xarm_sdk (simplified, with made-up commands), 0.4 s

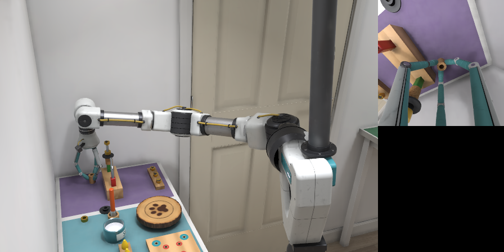R 750 -412 836, 0 0 -100, 77 -64 0, 18, tips 0 -15 198, 14 9 199, -13 7 199. Base. Camera 348 857 1664, 1 -91 -42, -100 -2 2
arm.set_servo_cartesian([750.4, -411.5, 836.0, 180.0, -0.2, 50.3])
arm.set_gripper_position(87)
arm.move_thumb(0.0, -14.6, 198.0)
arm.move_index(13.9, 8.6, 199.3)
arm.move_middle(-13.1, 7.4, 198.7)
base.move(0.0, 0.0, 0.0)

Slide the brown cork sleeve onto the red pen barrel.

arm.set_servo_cartesian([750.3, -411.1, 926.8, 179.8, 0.1, 50.3])
arm.set_gripper_position(15)
arm.move_thumb(0.0, -1.2, 193.3)
arm.move_index(-6.7, -3.6, 190.5)
arm.move_middle(6.0, -3.2, 190.3)
